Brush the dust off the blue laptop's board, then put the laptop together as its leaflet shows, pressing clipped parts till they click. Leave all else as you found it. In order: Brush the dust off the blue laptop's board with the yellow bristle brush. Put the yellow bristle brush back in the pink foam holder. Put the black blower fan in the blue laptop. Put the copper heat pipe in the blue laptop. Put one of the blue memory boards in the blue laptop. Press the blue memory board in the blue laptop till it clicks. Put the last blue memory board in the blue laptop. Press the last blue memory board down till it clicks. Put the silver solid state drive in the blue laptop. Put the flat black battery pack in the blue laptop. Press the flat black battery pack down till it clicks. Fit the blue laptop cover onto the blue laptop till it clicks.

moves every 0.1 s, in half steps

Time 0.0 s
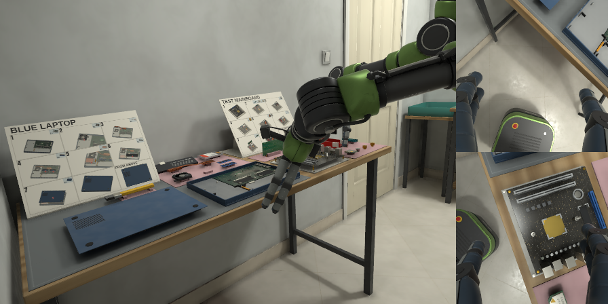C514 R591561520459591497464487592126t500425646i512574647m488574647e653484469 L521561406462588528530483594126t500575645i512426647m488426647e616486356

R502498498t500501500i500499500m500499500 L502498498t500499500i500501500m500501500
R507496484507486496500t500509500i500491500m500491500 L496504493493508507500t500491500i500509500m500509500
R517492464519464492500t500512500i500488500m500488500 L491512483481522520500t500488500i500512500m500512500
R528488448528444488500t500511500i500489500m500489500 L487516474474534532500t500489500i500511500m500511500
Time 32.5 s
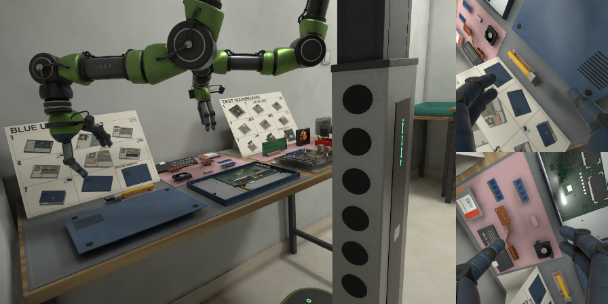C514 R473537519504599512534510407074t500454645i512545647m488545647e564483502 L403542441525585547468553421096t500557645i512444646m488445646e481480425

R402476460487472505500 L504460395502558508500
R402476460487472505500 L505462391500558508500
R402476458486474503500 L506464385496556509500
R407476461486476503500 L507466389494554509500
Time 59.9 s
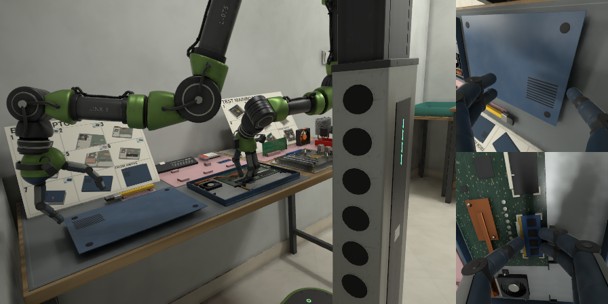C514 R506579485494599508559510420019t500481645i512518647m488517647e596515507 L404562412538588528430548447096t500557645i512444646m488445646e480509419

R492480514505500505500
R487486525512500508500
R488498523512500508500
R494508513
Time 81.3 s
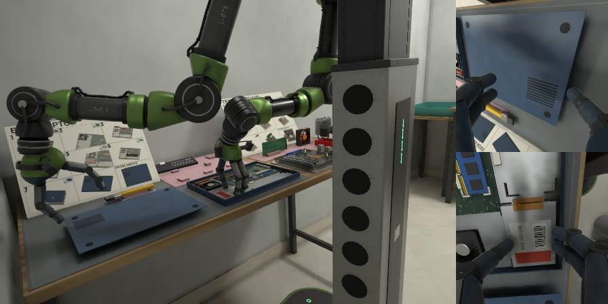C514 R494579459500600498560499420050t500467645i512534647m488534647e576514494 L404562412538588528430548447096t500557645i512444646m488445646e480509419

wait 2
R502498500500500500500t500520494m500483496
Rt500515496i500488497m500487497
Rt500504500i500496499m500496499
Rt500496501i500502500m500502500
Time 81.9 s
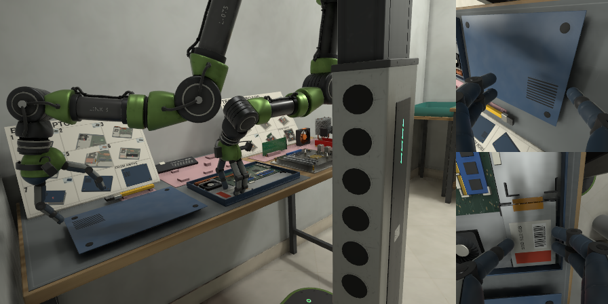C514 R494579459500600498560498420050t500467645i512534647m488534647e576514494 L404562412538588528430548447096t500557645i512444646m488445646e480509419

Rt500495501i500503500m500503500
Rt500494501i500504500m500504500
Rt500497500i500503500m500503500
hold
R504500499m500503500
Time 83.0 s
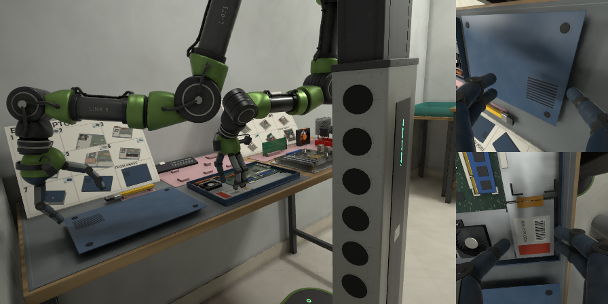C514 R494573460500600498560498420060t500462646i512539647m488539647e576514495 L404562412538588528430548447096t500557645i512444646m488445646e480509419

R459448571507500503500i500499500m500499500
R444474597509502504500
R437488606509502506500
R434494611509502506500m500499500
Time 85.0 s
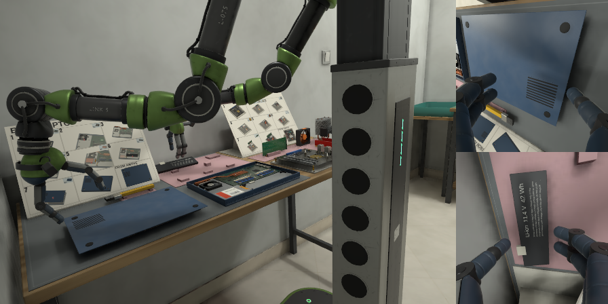C514 R437568548485596522555526421058t500462646i512537647m488537647e541502510 L404562412538588528430548447096t500557645i512444646m488445646e481509419

R491502518
hold
hold
hold
hold
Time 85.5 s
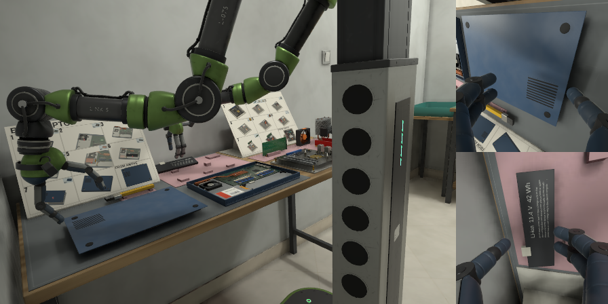C514 R437568550484596522556527421058t500462646i512537647m488537647e539500511 L404562412538588528430548447096t500557645i512444646m488445646e481509419

R504530497500500502500
R505558495
R505566495
R502550500
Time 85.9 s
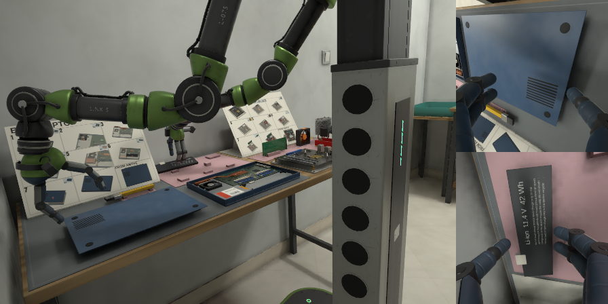C514 R437575549484596522555528421058t500462646i512537647m488537647e537499511 L404562412538588528430548447096t500557645i512444646m488445646e481509419

R500526502
R502512502
hold
R502498500
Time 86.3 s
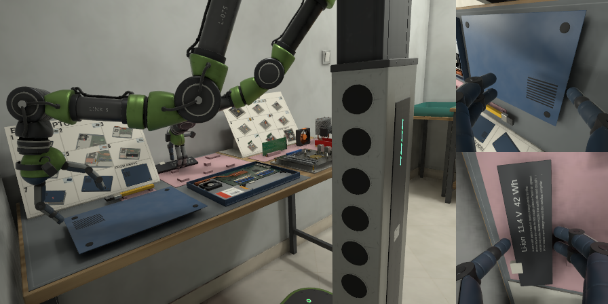C514 R437579549483596522555528421058t500462646i512537647m488537647e535498512 L404562412538588528430548447096t500557645i512444646m488445646e481509419

hold
hold
Rt500505500i500495500m500495500
hold
Rt500505500i500495500m500495500
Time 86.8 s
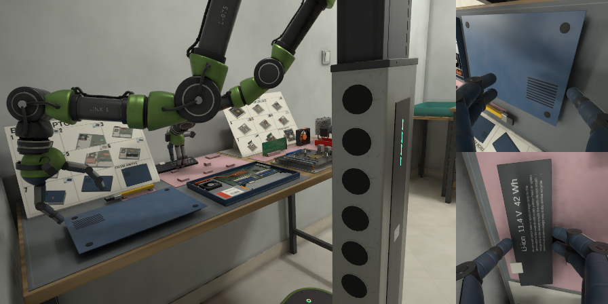C514 R437579549483596522555528421051t500466646i512534647m488534647e535498512 L404562412538588528430548447096t500557645i512444646m488445646e481509419

Rt500505500i500495500m500495500
Rt500505499i500496499m500496499
Rt500505499i500496499m500496499
Rt500506499i500495499m500495499
hold
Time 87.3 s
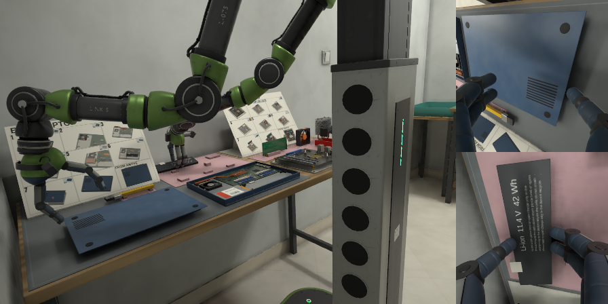C514 R437579549483596522555528421044t500470645i512532646m488532646e535498512 L404562412538588528430548447096t500557645i512444646m488445646e481509419

Rt500504500i500495500m500495500
Ri500495500m500495500
hold
Rt500503499i500495499m500495499
hold
R502498502
R502490502
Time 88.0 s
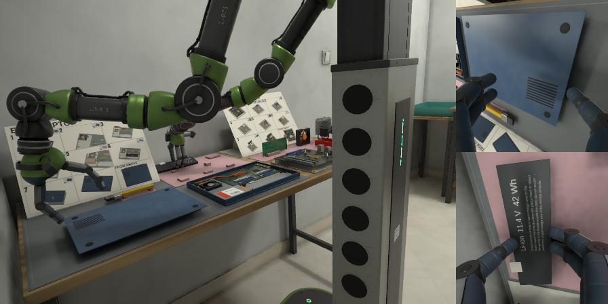C514 R437579549483596522555528421042t500471645i512531646m488531647e535498512 L404562412538588528430548447096t500557645i512444646m488445646e481509419

R508464498
R520438488t500503500i500496500m500496500
R552442463498500498500t500503500
R585464436495500497500t500505499i500495499m500494499
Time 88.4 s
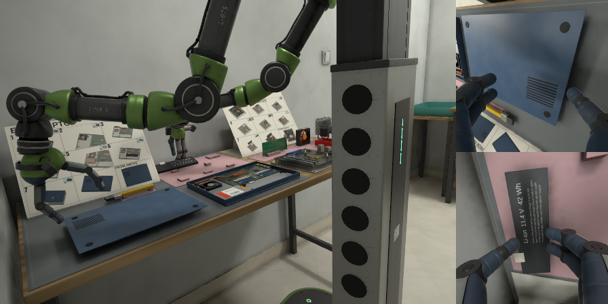C514 R439571547483596522555527421034t500475644i512526646m488526646e542502510 L404562412538588528430548447096t500557645i512444646m488445646e481509419

R606488418493500495500t500501501i500498501m500498501
R613496413493500495500t500502501i500497501m500496501
R615500412493498493500t500502501i500497501m500497501
R615500412493498493500t500503501i500495500m500495500
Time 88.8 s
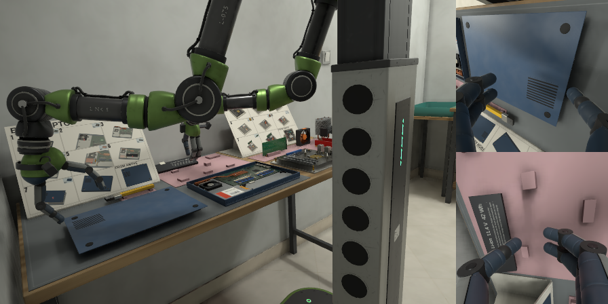C514 R458570533485597518556523421028t500478645i512523647m488522647e562511505 L404562412538588528430548447096t500557645i512444646m488445646e481509419

R616500414493498493500t500504501i500495500m500495500
R614500415493500493500t500504500i500495500m500495500
R615500412493500493500t500505500i500495500m500495500
R615500412493500493500t500506500i500495500m500495500
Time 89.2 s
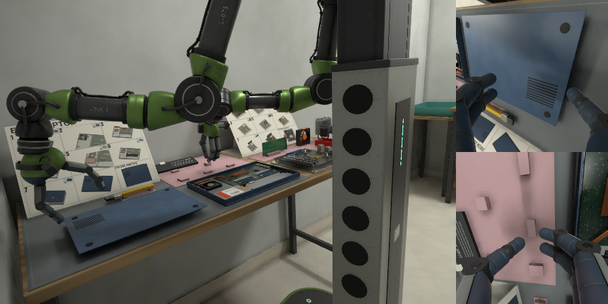C514 R477569518489598514557518420017t500482646i512517647m488517647e580515503 L404562412538588528430548447096t500557645i512444646m488445646e480509419

R615500412493500493500t500505500i500495500m500495500
R613502413493500493500t500505500i500495500m500495500
R613502413491500494500t500506500i500495500m500495500
R613502413491498494500t500505500i500495500m500495500
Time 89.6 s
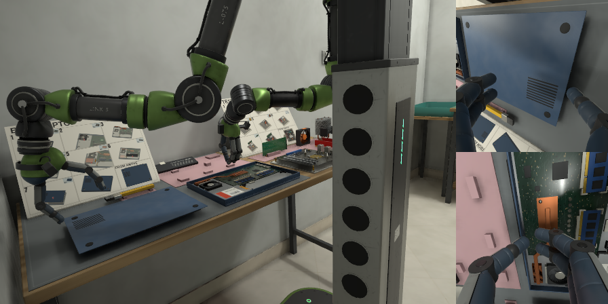C514 R496569503492599510558513420005t500489646i512512647m488511647e595515505 L404562412538588528430548447096t500557645i512444646m488445646e480509419

R615500412491498494500t500505500i500495500m500495500
R616500414493498493500t500504500i500495500m500494500
R614500415493500493500t500503499i500498499m500498499
R608504418493500493500t500513494i500490496m500490496
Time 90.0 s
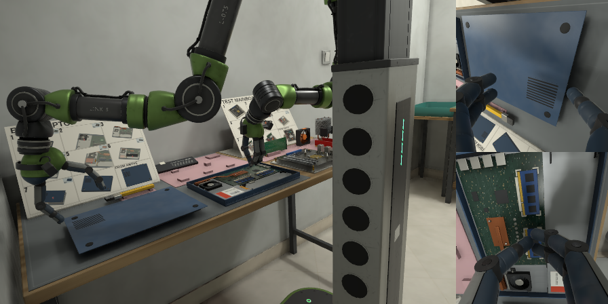C514 R513569490494600506559509420000t500494646i512507647m488506647e605514512 L404562412538588528430548447096t500557645i512444646m488445646e480509419

R582522439t500522487i500483491m500483491
R552540463495500497500t500525484i500480489m500480489
R523538483t500522486i500482491
R511522494t500520487i500483491
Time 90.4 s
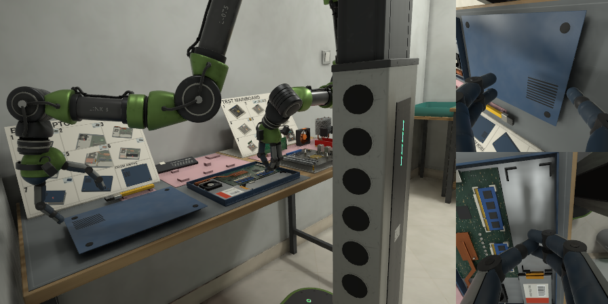C514 R527574480497600504559505420000t500501642i512503645m488502645e607513517 L404562412538588528430548447096t500557645i512444646m488445646e480509419

Rm500483491
hold
hold
R484470513t500518488i500484491m500484491
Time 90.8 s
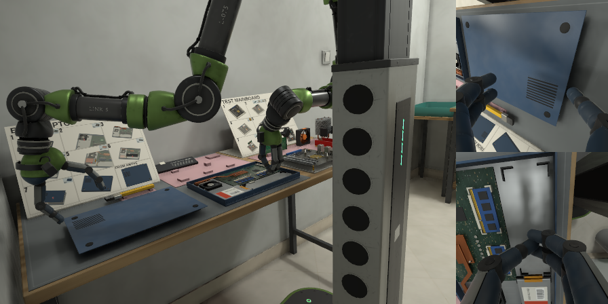C514 R527575480497600503559504420000t500501642i512502645m488502645e607513517 L404562412538588528430548447096t500557645i512444646m488445646e480509419

R465446529502500502500t500506495i500496496m500495496
R435448552505500503500t500481502i500517501m500518501
R413472568507500505500t500466503i500530502m500530502
R399490579507502505500t500468504
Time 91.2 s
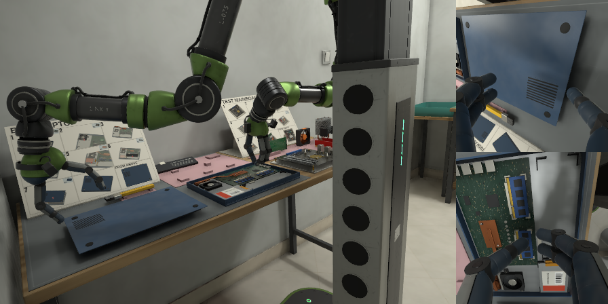C514 R517568487496600505559506420010t500487644i512514645m488514646e605513513 L404562412538588528430548447096t500557645i512444646m488445646e480509419

R394498582507502507500t500475502i500523501m500523501
R394500584509502506500
R394500584509500506500
R395500586509500506500
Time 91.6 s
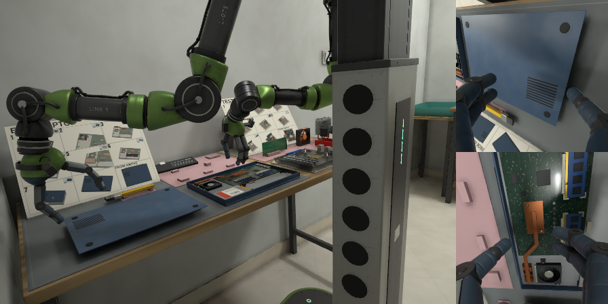C514 R496568503493599509558511420057t500462646i512537646m488536647e595515506 L404562412538588528430548447096t500557645i512444646m488445646e480509419

R395500586507500507500
R394500584507500507500
R392498584509502506500
R392498582509502506500
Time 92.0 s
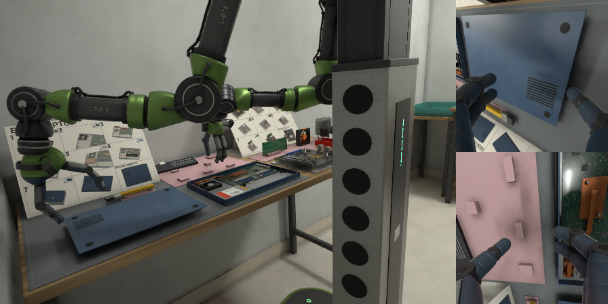C514 R477568518490599514558517420058t500462646i512537646m488537647e581515503 L404562412538588528430548447096t500557645i512444646m488445646e480509419

R392498584509502506500
R394500584507500507500
R394500584507500507500
R394500582507500507500
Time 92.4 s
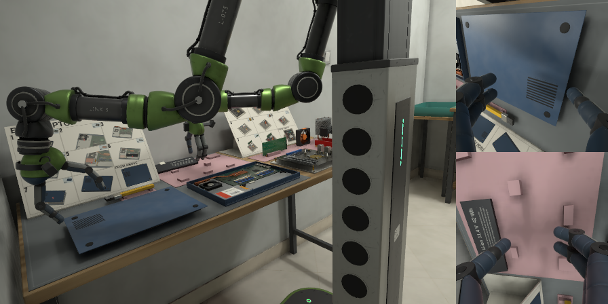C514 R458568532488598518557522420058t500462646i512537646m488537647e564512505 L404562412538588528430548447096t500557645i512444646m488445646e480509419

R394500582507500507500
R397506579507500507500
R408512573507500507500
R437522551
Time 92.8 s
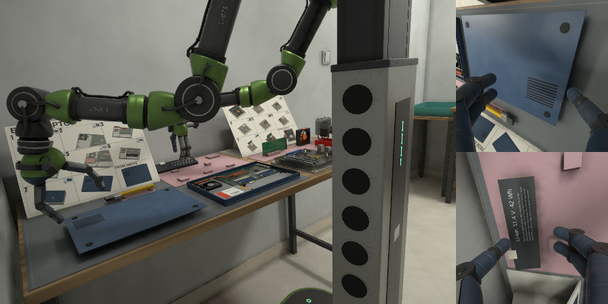C514 R440569546485596522556526421058t500462646i512537646m488537647e545504509 L404562412538588528430548447096t500557645i512444646m488445646e481509419

R467528527
R492522510
R500510502
hold
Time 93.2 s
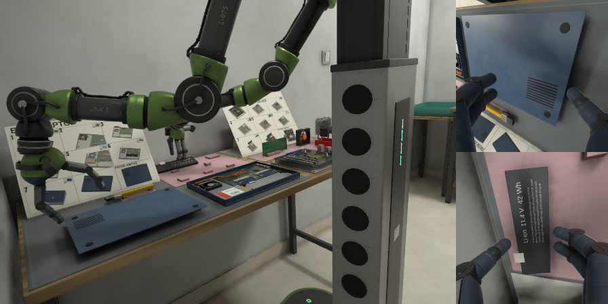C514 R438573548484596522555527421058t500462646i512537646m488537647e539500511 L404562412538588528430548447096t500557645i512444646m488445646e481509419

hold
hold
R498516502
R497532507500500502500
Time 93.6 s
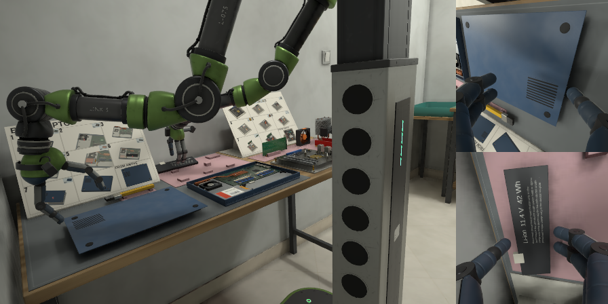C514 R437574548484596522555528421058t500462646i512537646m488537647e539500511 L404562412538588528430548447096t500557645i512444646m488445646e481509419

R498534509
R499524506
hold
hold
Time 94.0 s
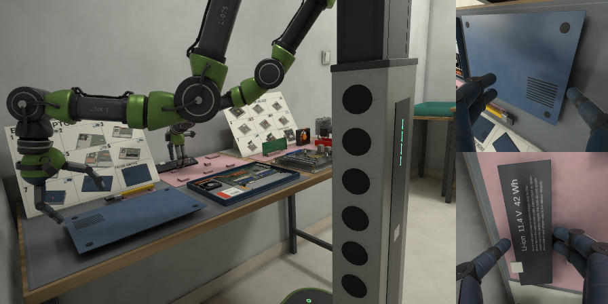C514 R437579549483596523555528422058t500462646i512537646m488537647e536498511 L404562412538588528430548447096t500557645i512444646m488445646e481509419

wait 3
Rt500504500i500496500m500496500
Rt500505500i500495500m500495500
Rt500505500m500495500
Rt500505500i500495500m500495500
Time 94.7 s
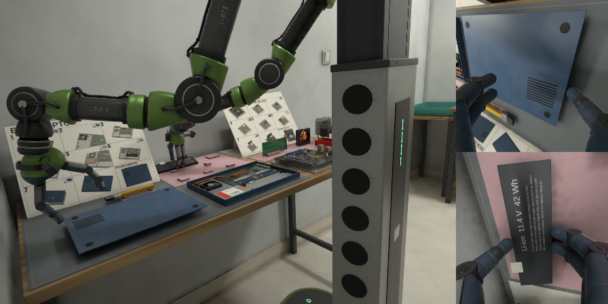C514 R437579549483596522555528421050t500466646i512533646m488533647e536498511 L404562412538588528430548447096t500557645i512444646m488445646e481509419

Rt500505500i500495500m500495500
Rt500506500i500495500m500495500
Rt500506500i500495500m500495500
Rt500506500i500495500m500495500
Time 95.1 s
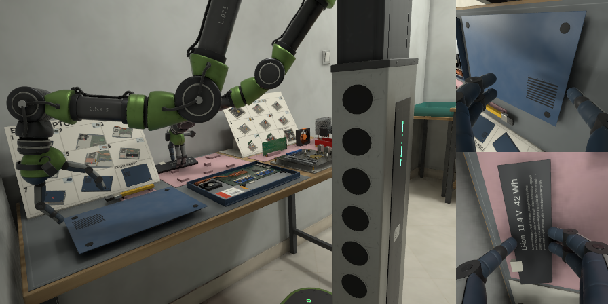C514 R437578549483596522555528422041t500471646i512529647m488529647e536498511 L404562412538588528430548447096t500557645i512444646m488445646e481509419

Rt500506500i500501500m500495500
Rt500502500i500499500m500499500
Rt500512496i500491498m500491498
Rt500522491i500483495m500482495
Rt500529487i500477493m500476492
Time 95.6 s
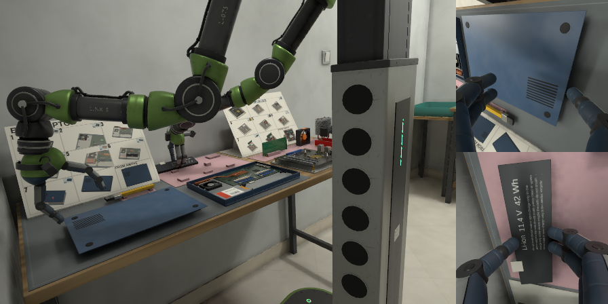C514 R437578549483596522555528422039t500473646i512529647m488529647e536498511 L404562412538588528430548447096t500557645i512444646m488445646e481509419

R504498499
R506490499
R507482496
R507470495
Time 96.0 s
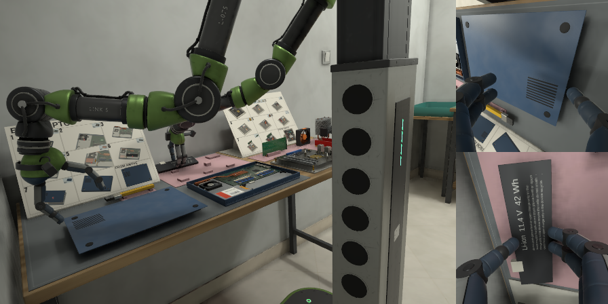C514 R437578549483596522555528421039t500474645i512530647m488530647e537499511 L404562412538588528430548447096t500557645i512444646m488445646e481509419

R507470493
R505476495
hold
hold
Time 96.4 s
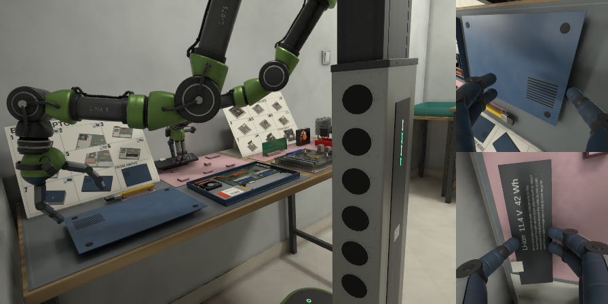C514 R438574548483596523555528422039t500474645i512530647m488530647e539500511 L404562412538588528430548447096t500557645i512444646m488445646e481509419

hold
R523480483500500498500
R548466464498500498500
R576466442495500497500
